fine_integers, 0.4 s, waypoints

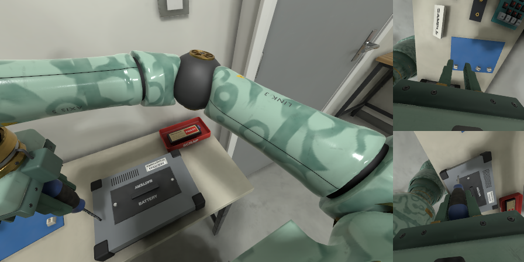R 364 125 219, 1 -6 -100, 99 -14 2, 29. L 444 364 169, 1 -2 -100, 100 0 1, 24. Base. Camera 167 -36 503, 61 -31 -73, -45 -89 0
36442,12470,21917,23391,20204,-495,2924,44402,36408,16877,22051,22140,-106,2384,0,0,0

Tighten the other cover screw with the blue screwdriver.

39630,9574,21290,23451,20259,-558,46,44399,36394,16882,22051,22140,-104,2384,-4,14,-1
